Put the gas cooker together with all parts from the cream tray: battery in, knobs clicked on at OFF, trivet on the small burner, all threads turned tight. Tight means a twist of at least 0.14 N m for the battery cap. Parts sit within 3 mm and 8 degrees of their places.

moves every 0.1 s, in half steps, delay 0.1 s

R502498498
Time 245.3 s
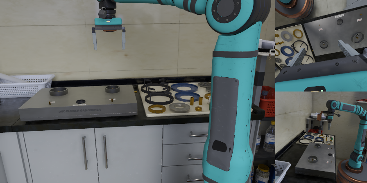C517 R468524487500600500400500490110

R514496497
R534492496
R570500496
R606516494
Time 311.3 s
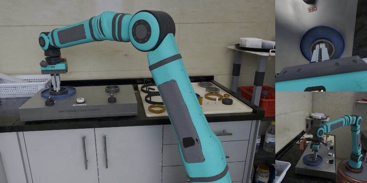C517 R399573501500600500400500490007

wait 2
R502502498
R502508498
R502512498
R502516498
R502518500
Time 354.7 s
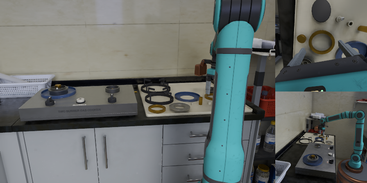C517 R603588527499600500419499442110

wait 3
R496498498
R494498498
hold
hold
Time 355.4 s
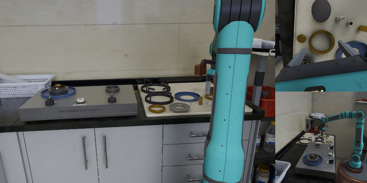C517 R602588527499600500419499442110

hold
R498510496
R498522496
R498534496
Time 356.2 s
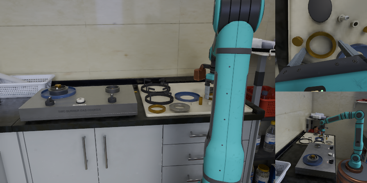C517 R602595527499600500419499442110

hold
hold
R498498498500500498477
hold
hold
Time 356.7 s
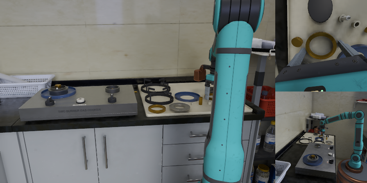C517 R602595527500600500419500442098

hold
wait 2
R496474498
R490448499
R460416494
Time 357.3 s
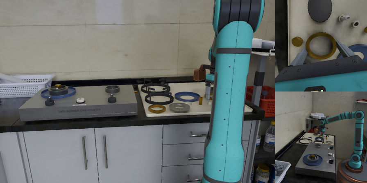C517 R602593527500600500419500442097

R425398490
R389398486
R367410485
R351426484
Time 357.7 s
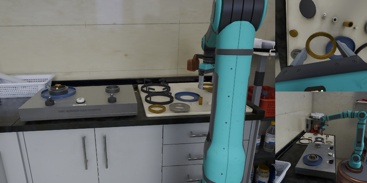C517 R586577525501600500419501442097

R343438482
R339448480
R337454481
R335460481
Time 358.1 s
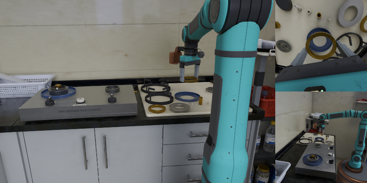C517 R559567523501600500419501442097

R335464481
R333468481
R333472481
R333474481
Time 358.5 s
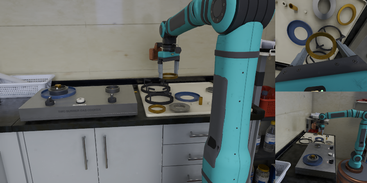C517 R531562520501600500419501442097

R333478481
R333480481
R331482481
R331484481
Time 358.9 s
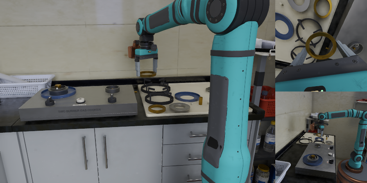C517 R503559517501600500419501442097

R331486481
R333488481
R333492481
R333494481
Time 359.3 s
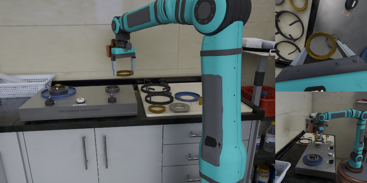C517 R474557514501600500419501442097

R333496483
R331498483
R333502483
R333506481
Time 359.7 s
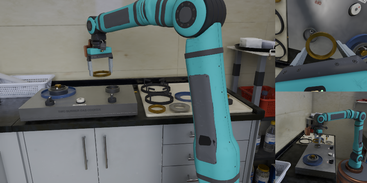C517 R449557511501600500419501442097

R333510481
R333514481
R337520483
R353528484
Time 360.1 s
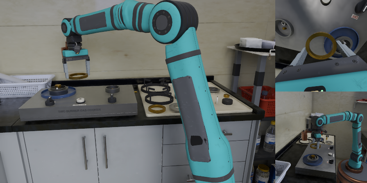C517 R420559508501600500419501442097

R375534487
R411538491
R446536495
R476524497
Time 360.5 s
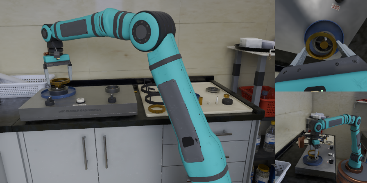C517 R399566506501600500419501442097

hold
hold
R502496498
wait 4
R506494498
hold
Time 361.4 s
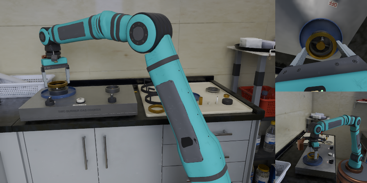C517 R398568506500600500419500442097

hold
hold
hold
R502498500
R502502500
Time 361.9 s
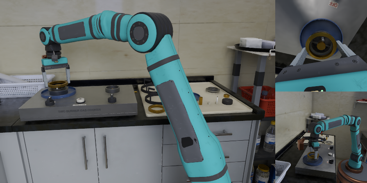C517 R398568506500600500419500442097

R502506498
R502508498
R502506498
R502506498
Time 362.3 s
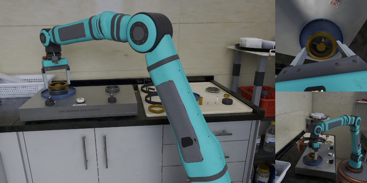C517 R398570506500600500419500442097

R502506498
R502508498
hold
R502502500
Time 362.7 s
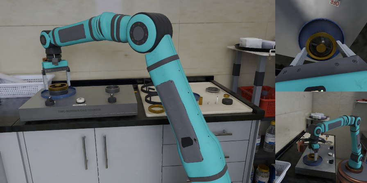C517 R398572506500600500419500442097

hold
hold
R502500498502500500510
R502500498502500500509
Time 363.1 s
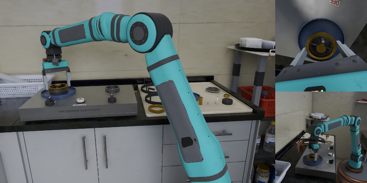C517 R398572506500600500419500442097

hold
hold
R504496498
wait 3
R504476500
